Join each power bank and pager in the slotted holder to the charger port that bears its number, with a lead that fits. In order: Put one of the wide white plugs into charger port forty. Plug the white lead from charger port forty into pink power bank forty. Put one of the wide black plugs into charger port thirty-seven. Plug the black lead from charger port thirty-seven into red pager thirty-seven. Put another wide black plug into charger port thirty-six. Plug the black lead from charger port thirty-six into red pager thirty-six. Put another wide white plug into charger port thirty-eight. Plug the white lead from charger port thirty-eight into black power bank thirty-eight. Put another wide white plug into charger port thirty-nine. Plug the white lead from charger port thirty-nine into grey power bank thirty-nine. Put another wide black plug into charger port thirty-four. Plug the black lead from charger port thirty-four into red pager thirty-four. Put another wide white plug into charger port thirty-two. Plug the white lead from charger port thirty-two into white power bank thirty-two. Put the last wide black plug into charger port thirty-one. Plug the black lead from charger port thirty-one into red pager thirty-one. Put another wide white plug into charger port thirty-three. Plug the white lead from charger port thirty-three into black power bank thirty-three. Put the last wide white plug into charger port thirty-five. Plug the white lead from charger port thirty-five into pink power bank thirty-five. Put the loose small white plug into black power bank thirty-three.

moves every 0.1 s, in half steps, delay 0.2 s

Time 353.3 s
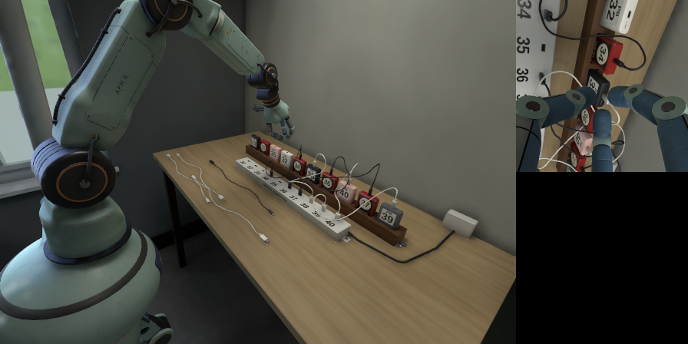C528 R530577466536588531585455526014t500485647i513507646m487508646e453483391

R437488461505524532500
R432492469505524532500
R425498482503524531500
R417506505505524530500
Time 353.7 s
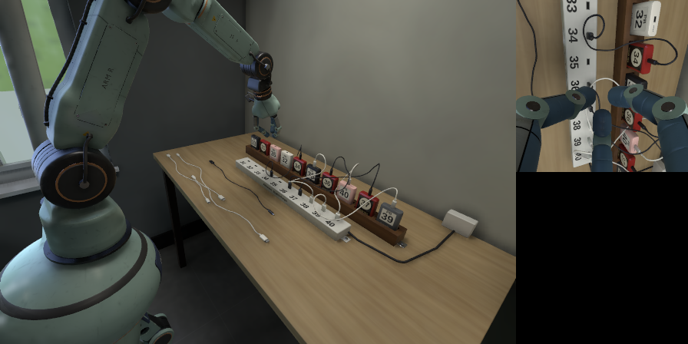C528 R514573456520593530597477506014t500485647i513507646m487508646e445476382

R408516528506522528500
R407524543504520527500
R411526553503518525500
R413526557503516523500
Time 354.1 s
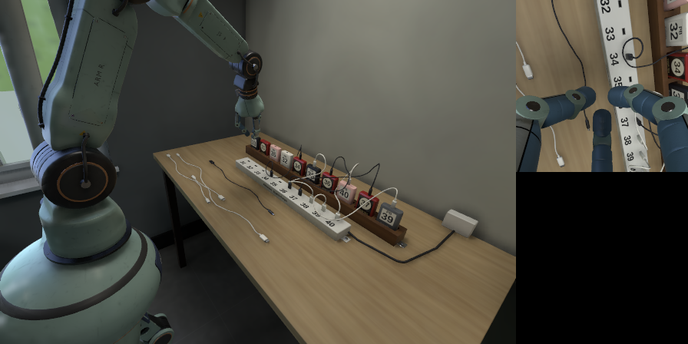C528 R498574458507595531599496490014t500485647i513507646m487508646e441474382

R411528559504516521500
R413526557504516521500
R410528557504516524500
R411528556506516523500
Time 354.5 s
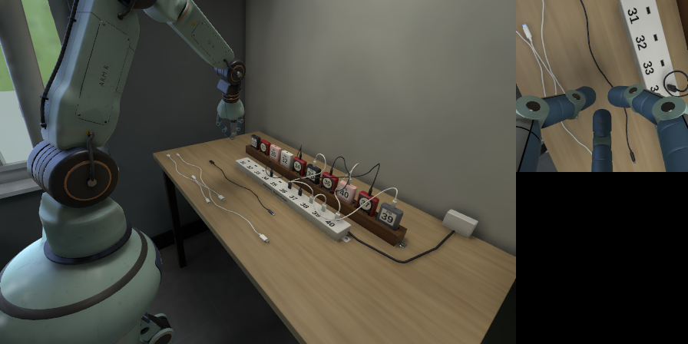C528 R478580470496594533597512477014t500485647i513507646m487508646e440476387

R411528556504518521500
R411526556504518521500
R411526556504516521500
R413528557506516523500
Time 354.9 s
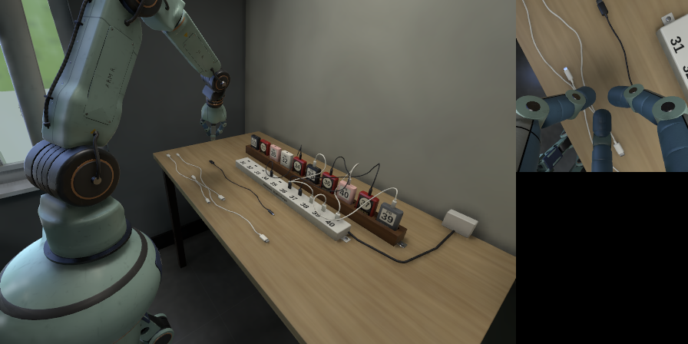C528 R456586484484591537589530464014t500485647i513507646m487508646e437479397

R413528557506516523500
R413526557504518521500
R413526557504518521500
R411528556506516523500
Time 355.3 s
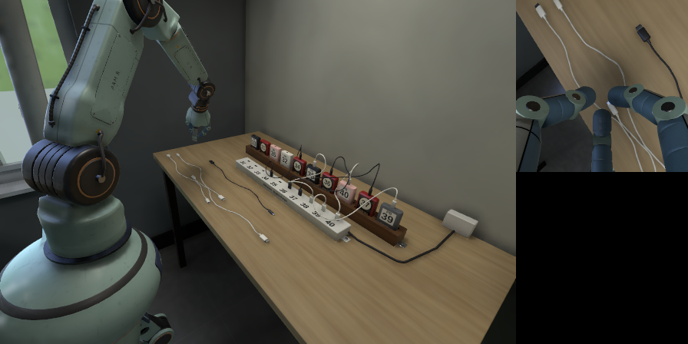C528 R437592497475587543577545455014t500485647i513507646m487508646e433484406

R411528559506516523500
R413532557506516520500
R417540553506516520500
R423552550506516520500
